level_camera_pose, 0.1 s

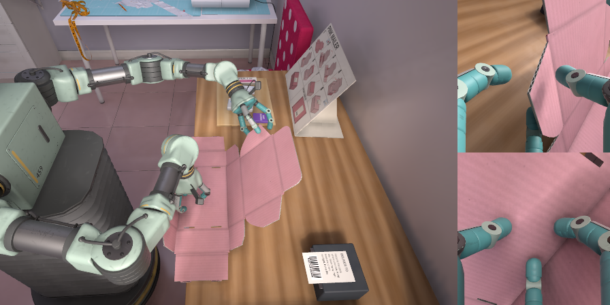R -116 779 490, 1 100 1, -100 1 -3, 48, tips 0 -33 147, 28 15 146, -28 16 146. L 110 653 680, 50 42 -76, -36 -70 -62, 50, tips 0 33 147, 29 -17 146, -29 -16 147. Base. Camera 1586, 1 75 66, 100 -1 0
R471695372501600501400501497048t500500500i500500500m500500500 L528663420550542424464430438050t500500500i500500500m500500500 B500500500

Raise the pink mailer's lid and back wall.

R471698372500600500400500497062t500497501i509506503m495501501 L531667427553542426476424439050
